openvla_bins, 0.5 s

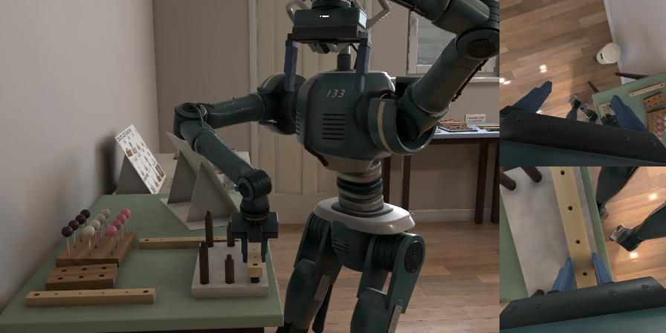R 11 223 1364, -1 86 50, 100 -1 2, 33. L 122 -135 910, -9 100 2, -88 -9 46, 110. Base. Camera 567, -2 -98 -21

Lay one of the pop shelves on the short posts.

128 128 128 128 128 129 108 128 128 128 128 128 128 255 128 128 128
